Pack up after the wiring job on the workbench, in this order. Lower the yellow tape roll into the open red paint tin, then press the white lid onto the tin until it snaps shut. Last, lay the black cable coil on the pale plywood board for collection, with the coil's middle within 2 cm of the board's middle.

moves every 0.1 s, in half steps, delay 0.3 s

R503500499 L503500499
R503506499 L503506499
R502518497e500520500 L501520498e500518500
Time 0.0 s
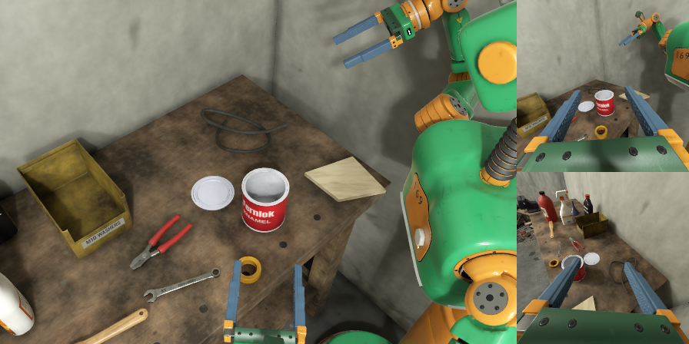C550 R546639448414549488489503599080e620654441 L508656329506508600600500494080e553665269

R502534497e500536500 L502536497e500536500
R501546498e501546498 L502546497e500546500
R501548498e501546498 L503546499e500546500
R503540499e499542502 L503540499e498544499
R503524499e497528505 L503524499e498530499
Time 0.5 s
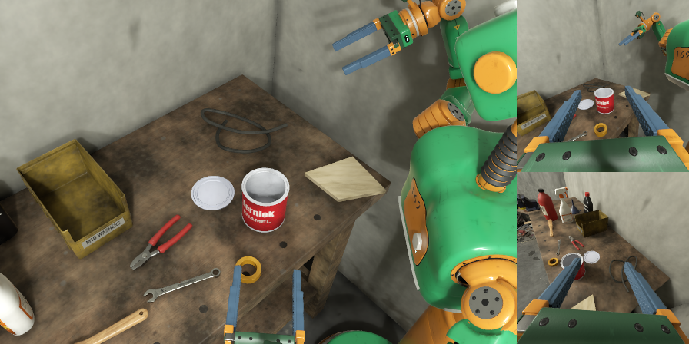C550 R546646448414549488489503599080e621660440 L508662329506508600600500494080e553671269

hold
hold
hold
R504500498
hold
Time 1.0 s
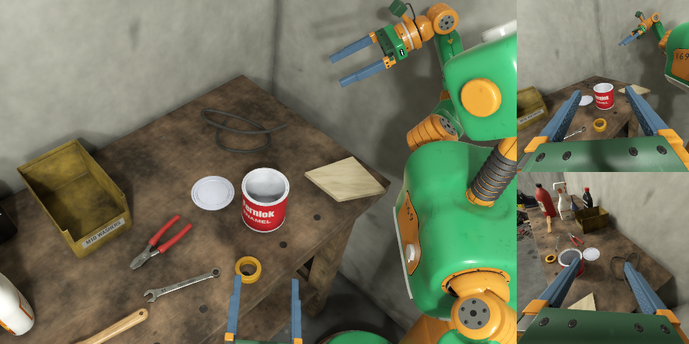C550 R546651448414549488488503599080e620666441 L508668329506508600600500494080e553677269

R498500489501500498460
R489502473502498494460
R478502451503496488460
R466502429505494482477
R461502415506494480500
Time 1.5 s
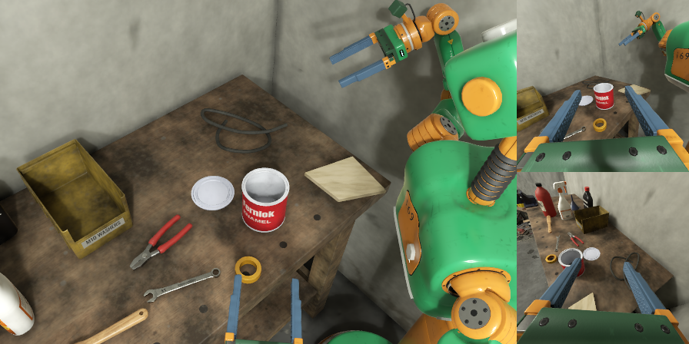C550 R545651446415551488488503599055e620665441 L508668330506508600600500494080e553677269

R460504412506494480500
R461504418505494482500e420452540
R464504425505494482500
R466504429504494483500
R466508429504494483500
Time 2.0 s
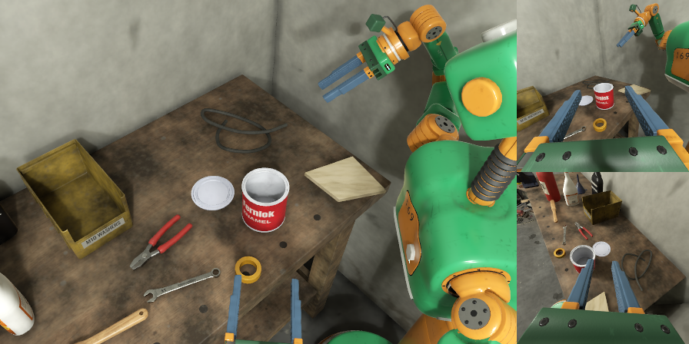C550 R535653426426566488484500599032e608653449 L508668329505508600600500494080e553677269

R465516428504494483500
R464526425504494483500
R465540423504494483500e402480470
R467554427504492483500
R471568432503494485500
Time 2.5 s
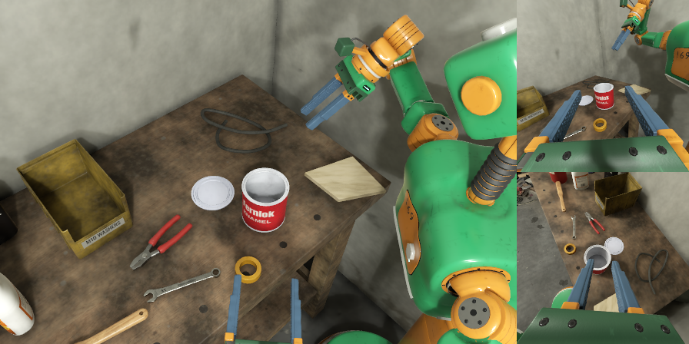C550 R525657407438578487479499598032e574645450 L507668329505508600600500495080e553677269

R472580435503494485500
R471586436503494485500
R471588439503494485500
R471586439502494487500
R471586439503494488500
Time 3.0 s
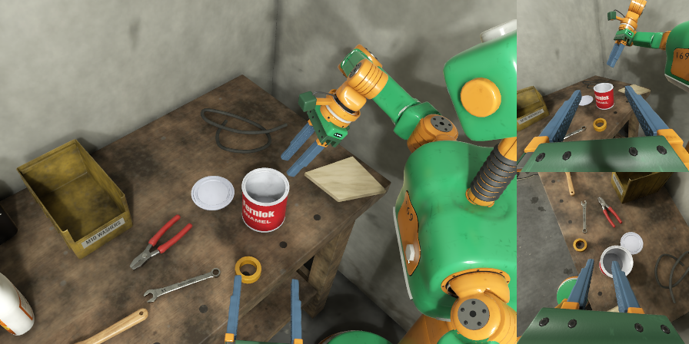C550 R517675389452587488474499597032e555646441 L508668329505508600600500495080e554677269

R471586439505496486500
R471586439503496485500
R472584442502494487500
R474580446502494487500
R477568455502496489500
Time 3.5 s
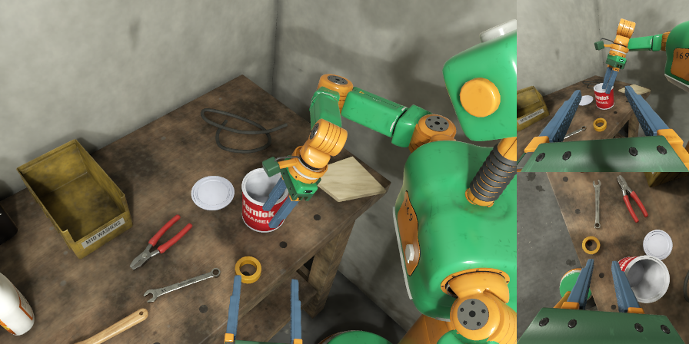C550 R509698372465593490470499596032e542655426 L508668329505508600600500495080e554677269

R484548470502498494500
R491528484499498497500 L503500502
R496512495
hold
hold
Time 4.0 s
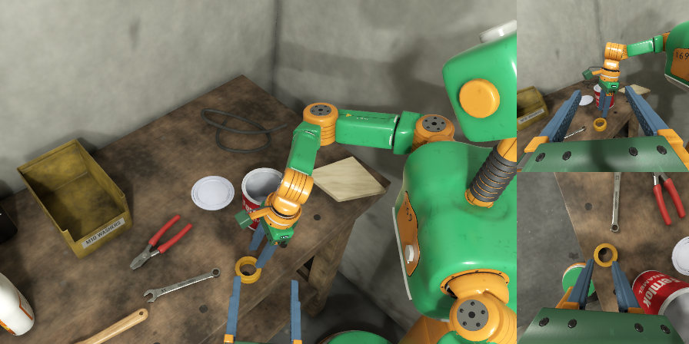C550 R504713361474596492467499595032e537662415 L507668329505508600600500494080e554677269

hold
hold
hold
R505500503
hold
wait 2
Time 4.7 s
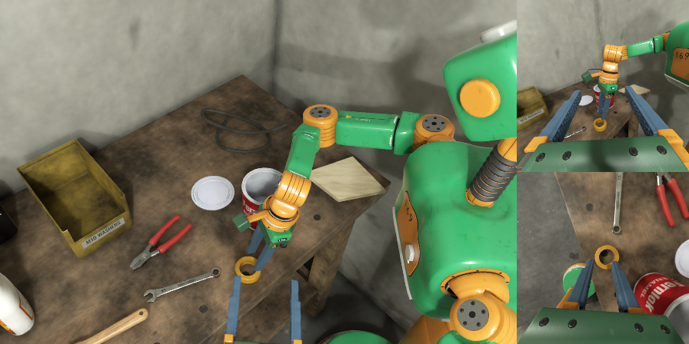C550 R504713361474596491467500594032e537662415 L507668329506507600600500494080e554677269

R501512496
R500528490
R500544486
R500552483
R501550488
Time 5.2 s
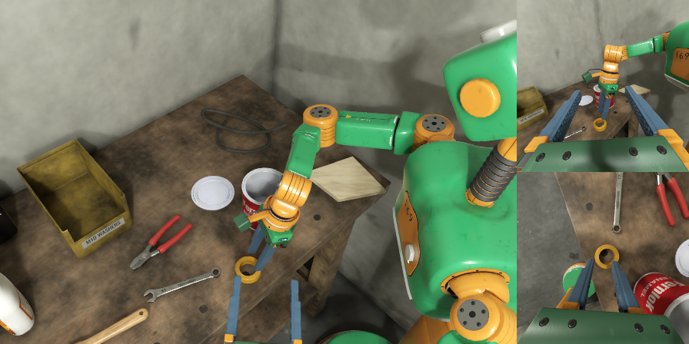C550 R504715361474596491467500594032e537663414 L508668329506508600600500494080e554677269

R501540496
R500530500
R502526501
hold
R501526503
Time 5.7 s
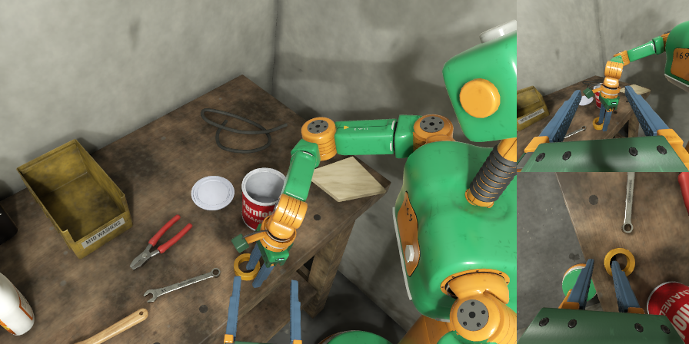C550 R503726357474596491467500594033e538668411 L508668329506508600600500494080e554677269

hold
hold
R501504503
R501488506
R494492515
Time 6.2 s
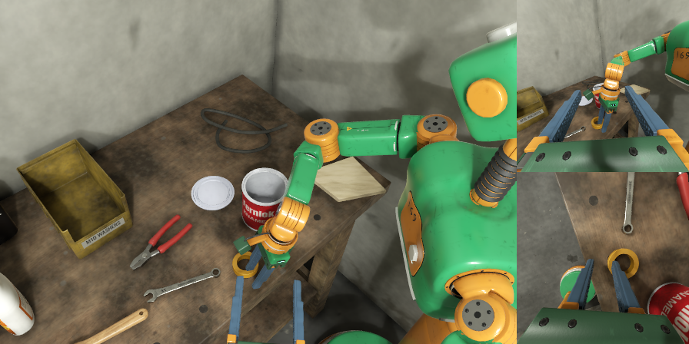C550 R503726357472596492467498594033e538668410 L509668329506507600600500494080e553677269

R496504524
R500518517
R502524508
R501518503
hold
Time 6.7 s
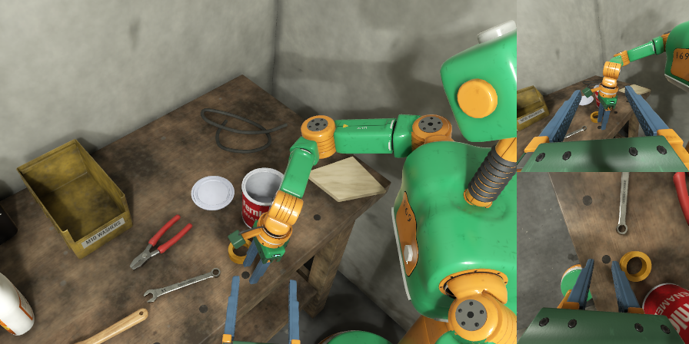C550 R501727361474596491467500594032e539669413 L507668329506508600600500494080e554677269

hold
hold
hold
hold
R503480502500502500500
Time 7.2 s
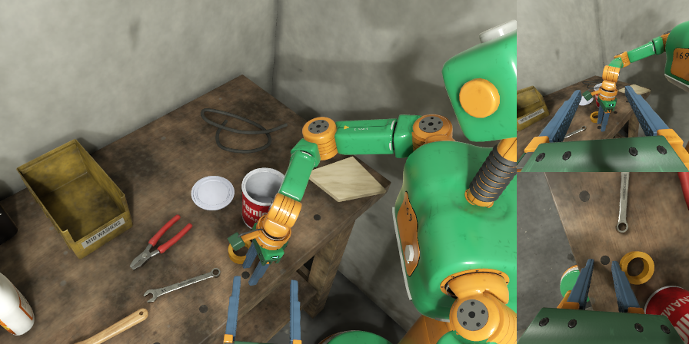C550 R501729361474596491467500594032e539670413 L507668329506507600600500494080e554677269

R501460506500506500500
R494462515500518500500
R489478527500530500500
R485492533499538502500
R486502534501538503500
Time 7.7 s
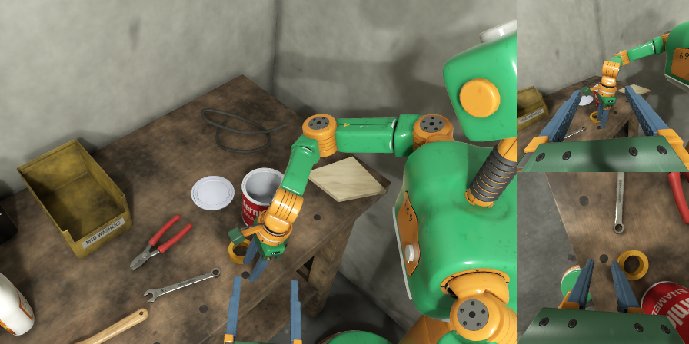C550 R501724362474596493473500596032e538667414 L507668329506507600600500494080e554677269

R488514528502530501500
R491524520500522500500
R495530511
R498528506
R501518503
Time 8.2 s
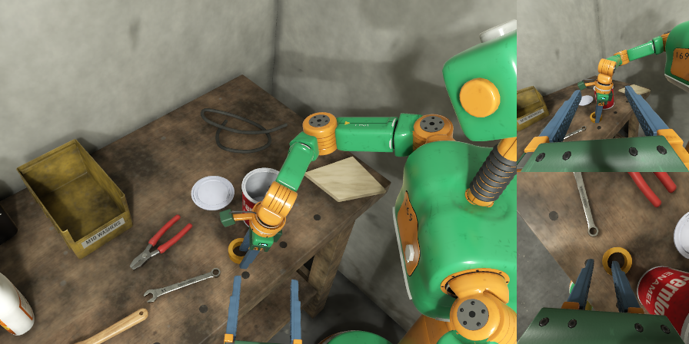C550 R497725369473596500501500600032e539668414 L507668329506508600600500494080e554677269

hold
hold
hold
R503500502500500500468
hold
hold
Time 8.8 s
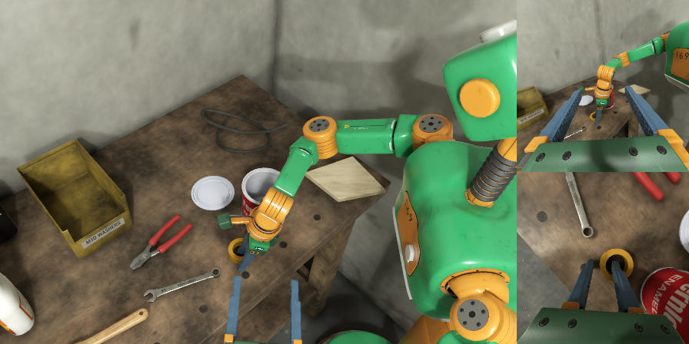C550 R496729369472596501502500600032e539670414 L507668329506508600600500494080e554677269

hold
R503490502500502500500e496488499
R505474503499504497500
R505450506499506494500
R507428507498506492500
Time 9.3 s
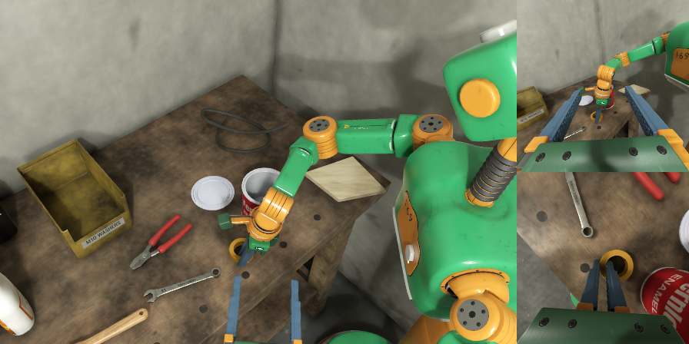C550 R496729369473596501503500600010e539669414 L507668329506507600600500494080e554677269

R509412508498508489500
R509404511499510487500
R514404519498512484500
R520410535498512484500e500438510 Le495500504
R527426557498512484500e512432532
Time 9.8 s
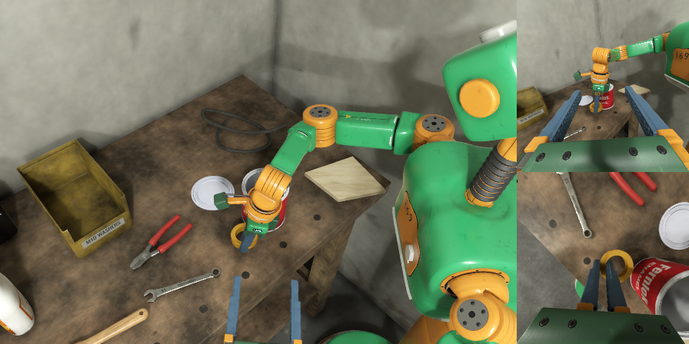C550 R498710371480598501509501600010e537659414 L507668329506507600600500494080e554677269

R535446577498512484500e526446554
R540466588497512483500e533462559
R538480586498510484500e535474555
R534486571499508487500e530486542
R524490550501506491500
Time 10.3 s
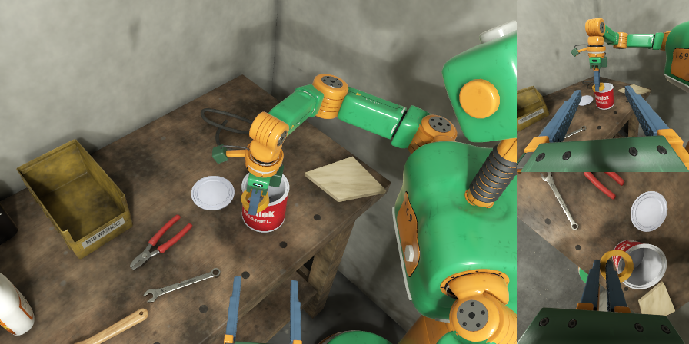C550 R504693386493600500519501598010e541645424 L507668329506507600600500494080e553677269

R516496530
hold
hold
R502500501
hold
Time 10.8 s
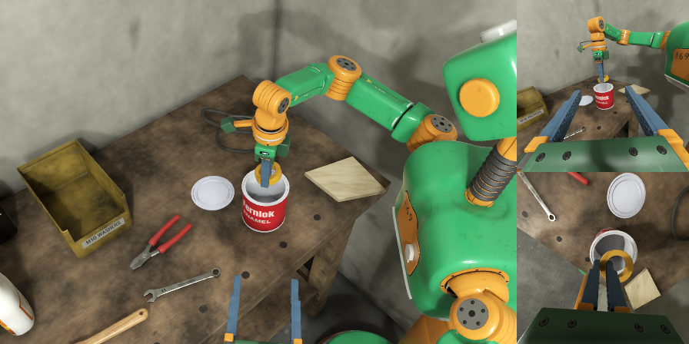C550 R509691398500600500523500597010e546644432 L507668329506508600600500494080e553677269

R502510504
R503530507
R502554508
R501574506
R502588504
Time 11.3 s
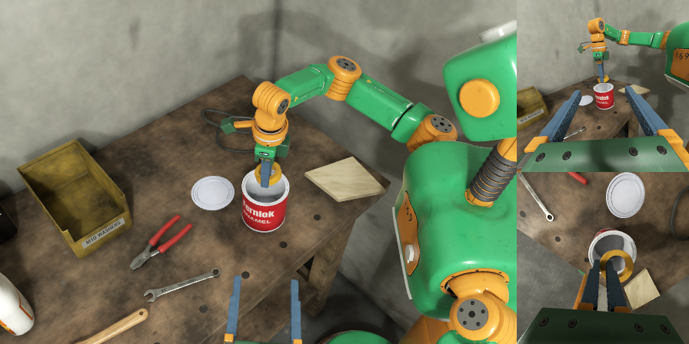C550 R509694398500600501523499597010e547645432 L508668329506508600600500494080e553677269

R503592502
R503586499
R503574499
R502558501
R502540501
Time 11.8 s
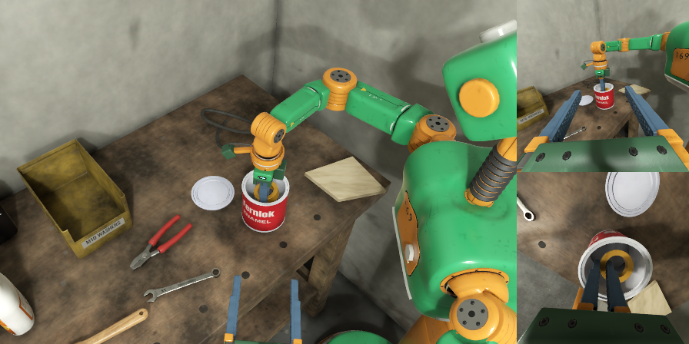C550 R508716399500600500523500597010e547655434 L507668329506508600600500494080e553677269

R503528499
R503522499
R503516499
R502508501
hold
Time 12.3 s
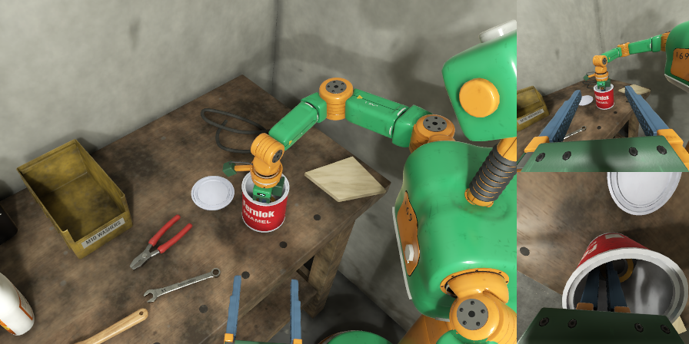C550 R508727399500600500523500597010e547660433 L507668329506508600600500494080e553677269

hold
R502504501498500499514
hold
hold
R502500501
